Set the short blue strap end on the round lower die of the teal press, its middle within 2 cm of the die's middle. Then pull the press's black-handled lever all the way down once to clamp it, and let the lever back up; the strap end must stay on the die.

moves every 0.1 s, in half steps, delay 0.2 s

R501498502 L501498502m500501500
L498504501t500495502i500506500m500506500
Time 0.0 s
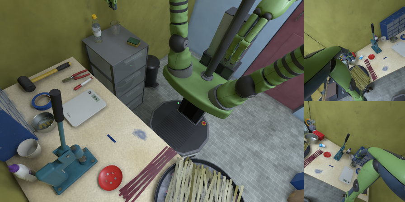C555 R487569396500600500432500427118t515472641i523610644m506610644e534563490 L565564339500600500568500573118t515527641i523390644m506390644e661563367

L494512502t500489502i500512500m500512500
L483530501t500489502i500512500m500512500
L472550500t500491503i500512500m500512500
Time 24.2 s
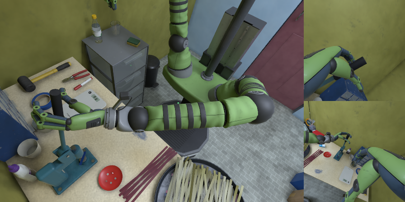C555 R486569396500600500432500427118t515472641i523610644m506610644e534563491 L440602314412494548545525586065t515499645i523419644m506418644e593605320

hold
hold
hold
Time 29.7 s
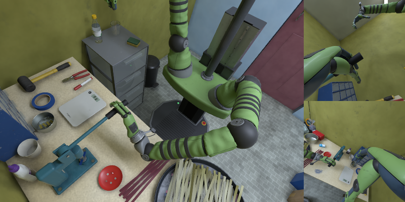C555 R486569396500600500432500427118t515472641i523610644m506610644e534563491 L473667348428517567514598489024t515478647i524436645m506440644e592630308

Li499510498
L503504500501500502500t500503500i499508498m500497500
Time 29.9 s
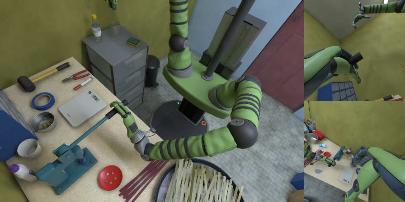C555 R487569396500600500432500427118t515472641i523610644m506610644e534563491 L473667348428518567514598489025t515478647i523435645m506440644e592629308

L503494500504500499500t500509500i499502498m500491500
L502480499512500495500t500514499i499494498m500486500
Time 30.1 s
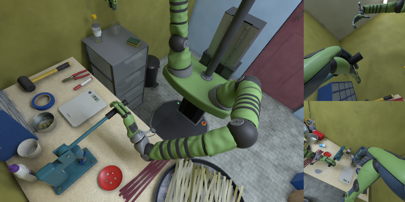C555 R486569396500600500432500427118t515472641i523610644m506610644e534563490 L473667348428518567514598489024t515478647i523436645m506440644e592629308

L500452497522498492500t500517499i499486498m500483500
L498424494532498489500t500518498i499478499m500483500
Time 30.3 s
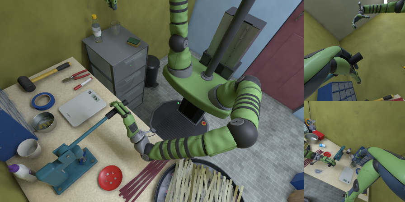C555 R486569396500600500432500427118t515472641i523610644m506610644e534563490 L473667348429518568515598489032t515483647i523436644m506435644e592629308

L495408491538496484500t500519497i499475499m500483500
L493400488543496483500t500518499i499473498m500483500
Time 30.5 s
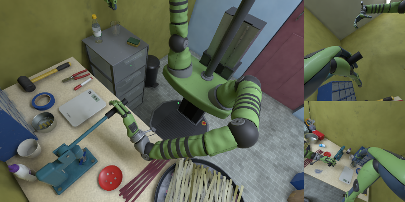C555 R486569396500600500432500427118t515472641i523610644m506610644e534563490 L473663348429516568517598495053t515493646i522425643m506424644e593627308

L489398483544496481500t500518498i500474497m500483500
L483398480544496481500t501507501i500482498
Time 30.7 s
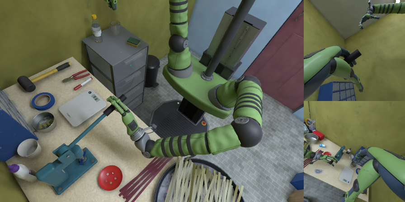C555 R486569396500600500432500427118t515472641i523610644m506610644e534563490 L472655348429512569522597506079t515505644i522408643m506413644e595623308

L478402477544494481500t500507499i501491499
L475404474544492481500t500505499i501499501
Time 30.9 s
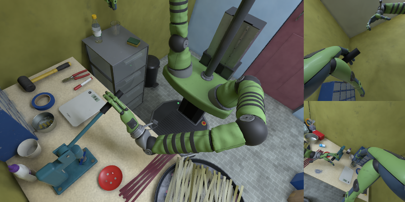C555 R486569396500600500432500427118t515472641i523610644m506610644e534563490 L471647346429508570527595518103t515515644i522390640m506402644e597620309

L472408469543492480500i501504502
L468410464541490481500t500502499i501508503
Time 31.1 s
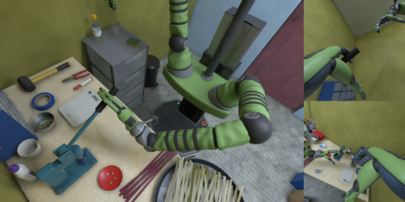C555 R486569396500600500432500427118t515472641i523610644m506610644e534563490 L469639344428503569532590529109t515516645i522385640m506399644e599617310

L462412461541490481500t500500499i501510503
L459416456543488480500i501510503
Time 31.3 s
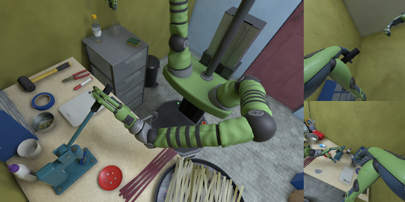C555 R486569396500600500432500427118t515472641i523610644m506610644e534563490 L467632341427500568537584540112t515520643i523386641m506399644e600614310

L456420453542488478500i500509502
L455424449540488477500i500507501
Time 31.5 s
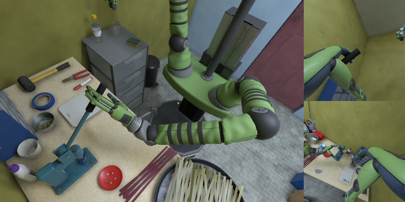C555 R486569396500600500432500427118t515472641i523610644m506610644e534563491 L463625338425496566540577550108t515519643i523392643m506399644e600612312

L452428446540486477500i500506500
L450434443540486477500
